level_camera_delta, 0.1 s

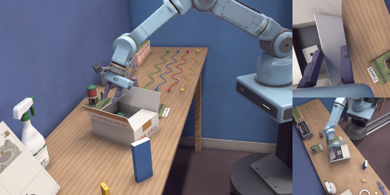R -185 508 1085, -44 83 -33, -80 -21 56, 35. Base. Camera 642, -3 44 90, 100 8 0

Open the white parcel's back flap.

R497492504481497497472 B500500500
